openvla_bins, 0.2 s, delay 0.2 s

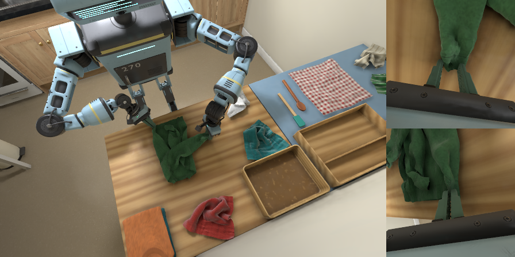R -226 -18 1021, 59 57 57, -80 52 30, 4. L 85 35 978, -6 55 83, -38 -79 49, 30. Base. Camera 1704, -5 -47 -88

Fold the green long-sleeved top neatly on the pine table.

128 128 128 128 128 128 14 129 121 118 128 128 128 69 128 128 128
